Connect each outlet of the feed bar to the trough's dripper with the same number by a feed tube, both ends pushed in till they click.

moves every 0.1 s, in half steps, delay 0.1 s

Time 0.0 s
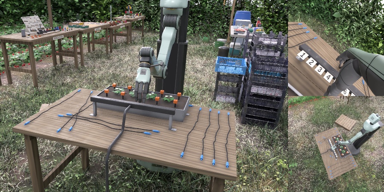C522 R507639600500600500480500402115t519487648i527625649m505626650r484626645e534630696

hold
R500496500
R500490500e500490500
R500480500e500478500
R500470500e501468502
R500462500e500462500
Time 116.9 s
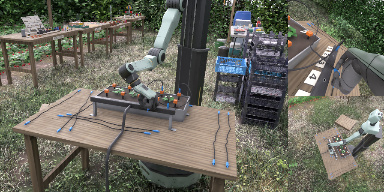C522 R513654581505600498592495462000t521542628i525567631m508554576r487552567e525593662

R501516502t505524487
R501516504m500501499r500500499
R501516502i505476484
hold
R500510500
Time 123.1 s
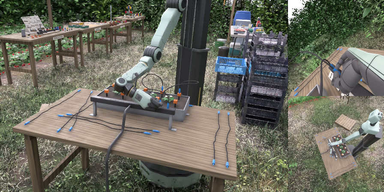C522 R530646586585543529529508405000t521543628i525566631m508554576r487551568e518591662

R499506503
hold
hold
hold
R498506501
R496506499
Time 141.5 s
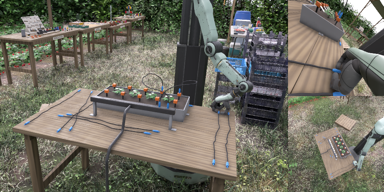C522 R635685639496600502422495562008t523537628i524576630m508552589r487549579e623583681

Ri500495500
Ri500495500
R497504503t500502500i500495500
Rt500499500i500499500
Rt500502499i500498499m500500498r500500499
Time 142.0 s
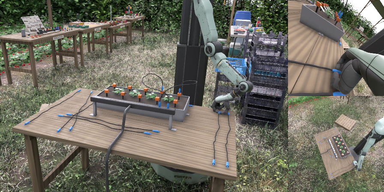C522 R635685639496600502422495562001t522540628i524569631m508552589r487549579e623583681

Rt500505497i501496497m500500496r500500496
Rt501506497i501495497
Rt501507498i501494498m500500496r500500496
Rm500500496r500500497
Rm500500496r500500497
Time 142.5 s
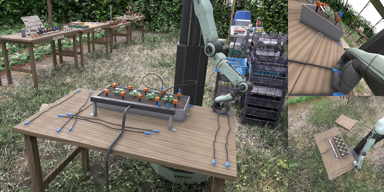C522 R635685640496600503422495562000t523542627i525567630m508553584r487549575e623583681

Rm500500496r500501497
Rt500507498i501493497m500500496r500501497
R500496500m500500496r500501497
R500490500t501508497i502492496r500501497
R498482501t501509497i502491496m500501498
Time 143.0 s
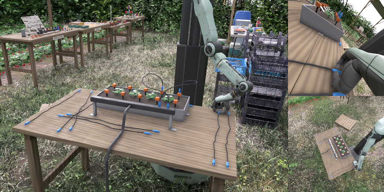C522 R635684640496600503422495562000t522542628i525567630m508553578r487550570e623583682

R499478503r500501498
R501476508495498498500
R504476518488494496500
R504480530487490492500
R508490552491484486500
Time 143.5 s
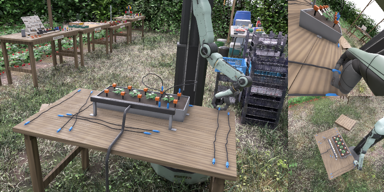C522 R636678642498600497420500560000t523543629i525567631m508554576r487551567e618587690

R511502568494478483500
R510516564498476484500
R510524552501478485500
R510524539499482490500
R507520527497486497500
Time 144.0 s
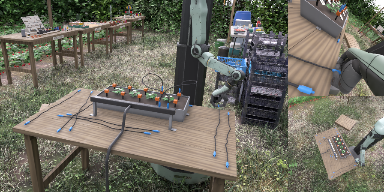C522 R639681658513599495411514543000t523543629i525567631m508554576r487551567e605592709

R505510513
hold
R500500500499500498500
hold
hold
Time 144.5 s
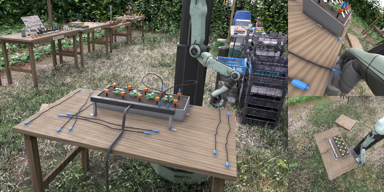C522 R640683660514599494409516538000t523543629i525567631m508554576r487551567e603592712

R502508506
R504516511
R505514509
R504510505t501507497i501492496r500501500
R503508501
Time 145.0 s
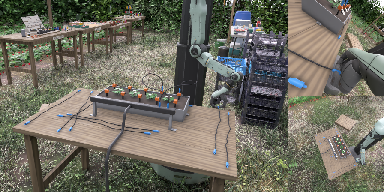C522 R641686662514599493409516538000t523543629i525567631m508554576r487551567e604592712

R502508499
R502508499
R502508499
R502510499
R499510498
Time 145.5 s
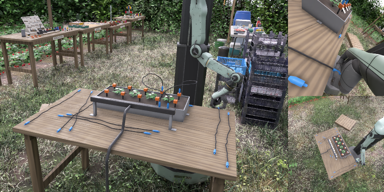C522 R641687662514599493409516538000t523543628i525567631m508554576r487552567e604592711

hold
hold
hold
hold
hold
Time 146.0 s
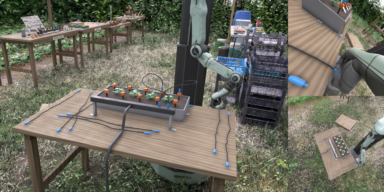C522 R641688662515599493409516538000t522543628i525567631m508554576r487552567e605592711

R500508500t502512495i502487492m500500501r500499501
R500510500t504520490i504480487r500499502
R498514501t504523488i505478484r500500501
R498516501m500500499
R498516501r500500499
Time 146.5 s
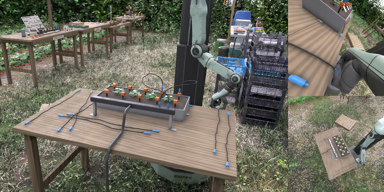C522 R641689661514599493409516538000t522543627i525567631m508554577r487551569e605592710

R498516501
hold
R499510503
R501498510
R502484516
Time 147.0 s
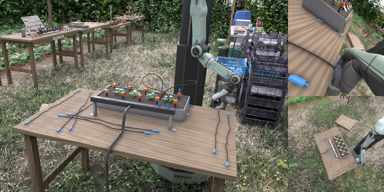C522 R641689661514599492409516538000t522543626i525567630m508554576r487551568e606592710

R502468516
R503452509
R500446500499496503500
R491446493497490503500
R481442477493484505500
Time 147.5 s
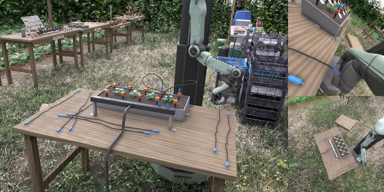C522 R642678664514599493408515536000t522544627i525567631m508554576r487551568e602592714

R468440463489480506500
R457438449487476505500t505521489i505477484
R449436440485474505500
R445436435485474505500
R445438435485474505500
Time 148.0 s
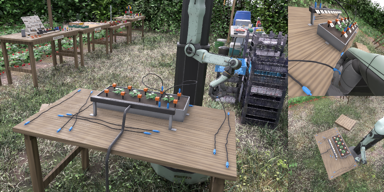C522 R631661650513598485402515513000t523544627i525567631m508554576r487551568e595592720

R448442438482474504500
R453446445484476503500
R458452453486482503500
R465460461488484502500
R474470467490488501500
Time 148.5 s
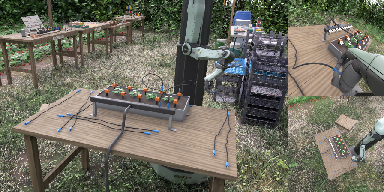C522 R618646635515596477401514490000t523544627i525567631m508554576r487551568e592592726

R481478475494492500500
R489488487496496501500
hold
R498498501
hold
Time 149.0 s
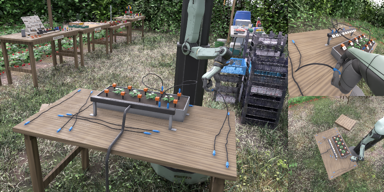C522 R615642630516595474402513484000t523544627i525567631m508554576r487551568e592592728

hold
hold
hold
R500506500
R500516500e500516500
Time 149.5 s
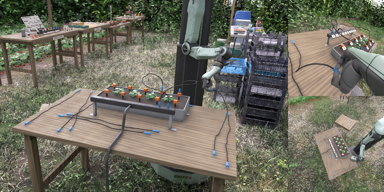C522 R615642630516595474402512485000t523544627i525567631m508554576r487551568e591592728

R500530500t504520490i505477483e500534500
R500544500e500542500
R499552498e500542500
R500548500e500542500
R500540500e500542500
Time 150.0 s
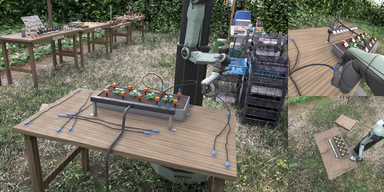C522 R615653630516595474402513485000t523544627i525567631m508554576r487551568e591600728

R500540500e500540500
R500538500e500540500
R500532500e500540500
R500518500e500530500
hold
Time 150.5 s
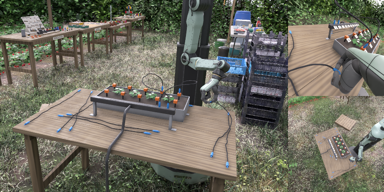C522 R615662630516595474402512485000t523544627i525567631m508554576r487551568e591611728

hold
hold
hold
R500500500
hold
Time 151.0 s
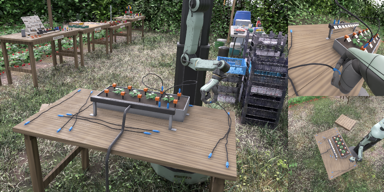C522 R615663630516595474402513485000t523544627i525567631m508554576r487551568e591613728

hold
hold
hold
hold
hold
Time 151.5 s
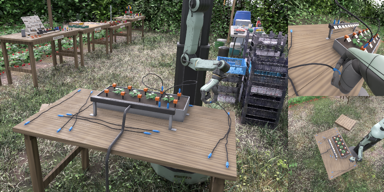C522 R615663630516595474402513485000t523544627i525567631m508554576r487551568e591613728

R497486480501500502500
R494470458503498501500
R491458439505494502500
R491450425505488502500
R488444417503484501500
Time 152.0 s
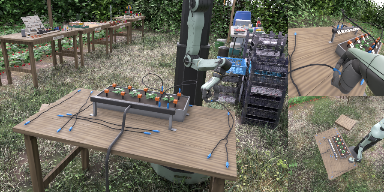C522 R613656620516596477402512481000t523544627i525567631m508554576r487551568e596614721

R487438414501484502500
R488436411501484502500
R487438409498484501500t505520491i506477482
R483438410496486499500
R480436414496486499500
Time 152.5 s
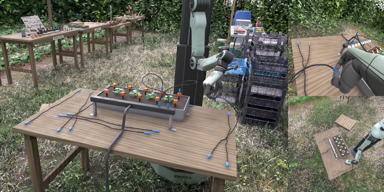C522 R610639596519596481407512466000t523544627i525567631m508554576r487551568e603612700

R471434417496484499500
R461432425493484498500
R445432435491484499500
R432434445491484499500
R421436462491484499500
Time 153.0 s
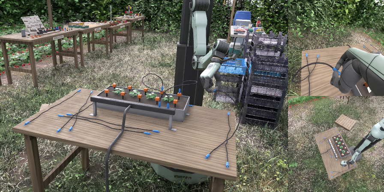C522 R599620574523595479413511452000t524544628i525567631m508554576r487551568e603607680

R412440478489484500500
R404448493484484497500
R401456503478482493500
R403464513475482490500
R405468521474482488500
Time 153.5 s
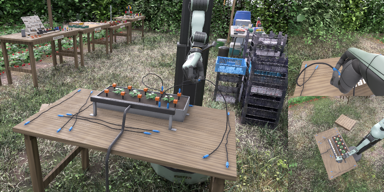C522 R574605570532590471423506436000t525544628i525567631m508554576r487551568e591605676

R407472526474482488500
R408474528476482487500
R409478530478480486500
R409482532478478486500
R406484535480476486500
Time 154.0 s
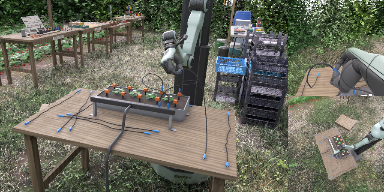C522 R548597577549577460437499422000t525544628i525567631m508554576r487551568e577606684

R403486538482472485500
R406492541484470484500
R412500544486470484500t502520490i506477481
R423514546488472485500
R438528547493472487500
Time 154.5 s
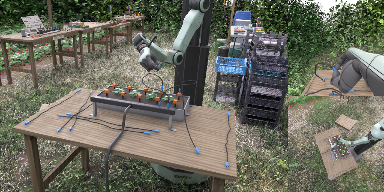C522 R523595589570562465460493409000t525544628i525567630m508554576r487551568e558600685

R455538546495472487500
R474550541498472488500
R492562537500472489500
R505564532500470489500
R513560530502472489500
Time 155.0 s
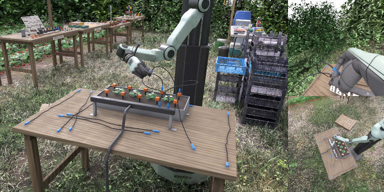C522 R515606600583553482483493402000t525544628i525567630m508554576r487551568e544592685

R516556526505474490500
R516552522506476492500
R515544518506478494500
R514540516507480495500t501520490
R521540516509482497500
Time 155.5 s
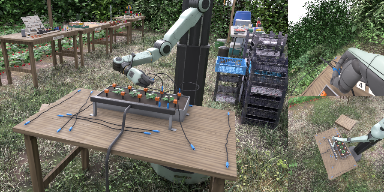C522 R520622609590543506509497400000t525544628i525567630m508554576r487551568e535583679

R529542517510484499500
R535538515508488499500
R538530512t501523487i505478485
R539526509
R541526509
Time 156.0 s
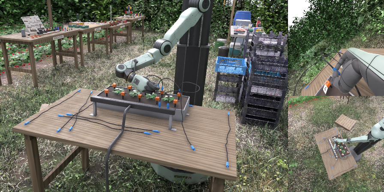C522 R529632614589541519519503402000t524544628i525567631m508554576r487551568e535581676

R541526509
R543526508
R541524509
R541524509
R541524509
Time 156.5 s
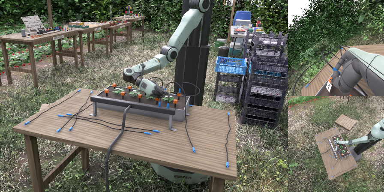C522 R539639616589541519519503402000t524544628i525567631m508554576r487551568e547593682

R541526509
R532520506
hold
hold
R500500500
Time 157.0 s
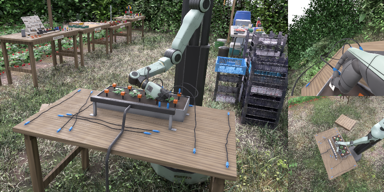C522 R548644618589541518519503402000t523544628i525567631m508554576r487551568e555598685

R500500500
hold
hold
hold
hold
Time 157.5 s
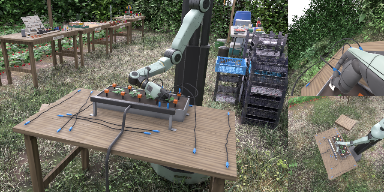C522 R548644618589541518519503402000t523544628i525567631m508554576r487551568e555598685

hold
hold
hold
hold
R522500501502492499500
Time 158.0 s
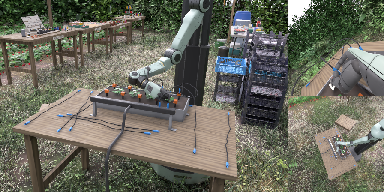C522 R548644618589541518519503402000t523544628i525567631m508554576r487551568e554598685

R542500504503486497500
R550506504505486496500
R546514503505486496500
R529514503
R507510502502498499500
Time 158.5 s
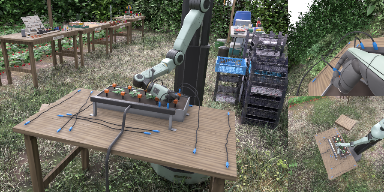C522 R558646619588538529530505405000t523544628i525567631m508554576r487551568e558599683

hold
hold
hold
R502506499
R500512500
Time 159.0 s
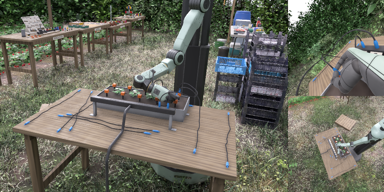C522 R559647619588538530530506405000t523544628i525567631m508554576r487551568e558599683

R498514501
R498512501
hold
hold
R496510499t502523486i505476483
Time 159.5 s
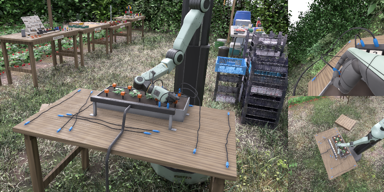C522 R559649619588538530531506405000t523544628i525567631m508554576r487551568e557598682

R493514498
R494516500
R496516501
hold
hold
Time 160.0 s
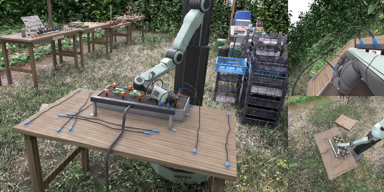C522 R558650619587538530531505405000t525544628i525567631m508554576r487551568e556597681

R496518499
R496520499
R496522501
R497520503
R497520503
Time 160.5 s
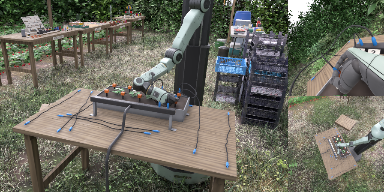C522 R558651619587538530531505405000t525544628i525568631m508554576r487551568e555597680

R497524503
hold
hold
hold
R498514501
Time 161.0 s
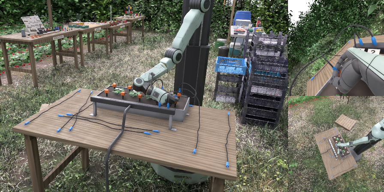C522 R558651619587538530531505405000t526544627i526568631m508554576r487551568e554596680

R498506501
R499500498
R499492498
hold
hold
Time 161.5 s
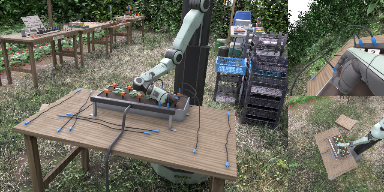C522 R558651619587538530530506405000t524544628i525568631m508554576r487551568e556598681

Rt502524485i505475482
R499496496
hold
R499504496
R499510498
R501514497
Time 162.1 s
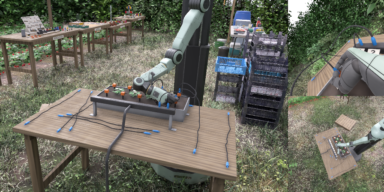C522 R558651619588537530530506405000t524544628i525567632m508554576r487551568e555597681

R504518499
R499518496
R494518496
hold
R497514497
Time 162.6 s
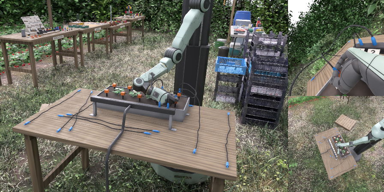C522 R558651619588537530531505405000t526544628i525567631m508554576r487551568e554596679

R499510498
R499504498t500524486
R499502498t499517491i503483488m500500503r500499502
R499500498t498502497i500498495m500498508r500498507
Rt497492501i498509499m500498510r500497509
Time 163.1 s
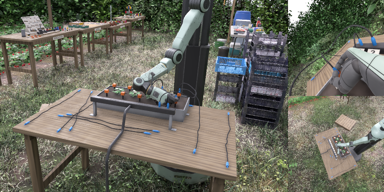C522 R558651619588538530531505405000t525544628i525567632m508554576r487551568e555597681

Rt497490501i498511499m500500507r500498508
R497502497t498490502i499511501m500501505r500500505
R495500498t499496500i499504500
R486496496m500500503
R476494493t500502500i500498500r500500501
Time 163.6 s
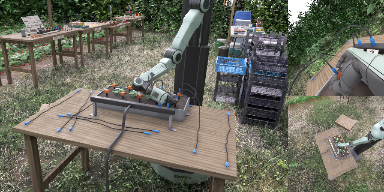C522 R557651618588537530530506405014t522533629i523580630m508552588r487548579e554596680

R466488489t501502500
R459482487t501507498i501494498m500500497r500500498
R459472487t500501500i500499500m500501500r500499500
R464468487t500503499i500496499m500500499r500500499
R478480493t500497501i500501501m500500502r500500501
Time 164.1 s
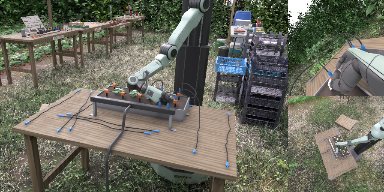C522 R547646615588537530530506405007t522538628i524575629m508552588r487548579e545587674

Rt500498501i500501501m500500501
Rr500500501
hold
hold
hold
R500490500e503494501
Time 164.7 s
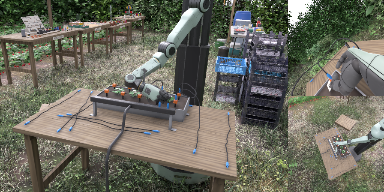C522 R545644614588537530530506405010t522536629i524577631m508552590r487548580e542585673

R500476500e503478501
R503462501e503468503
R503450501e508468506
R502450499e506466506
R500456500e503462501
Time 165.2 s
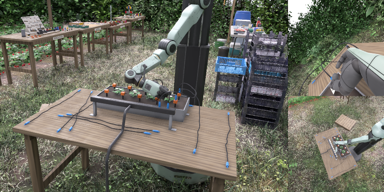C522 R545636614588538530530506405010t522536629i524577631m508552590r487548580e543579674

R500462500e500460500
R500464500e499460498
R500464500e497460499
R502472499e494454494
R502486499e490460491
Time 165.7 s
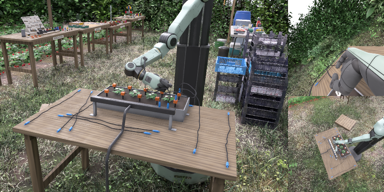C522 R545624614588538530530506405010t522536629i524577631m508552590r487548580e544569674

Re494482496
hold
hold
hold
hold
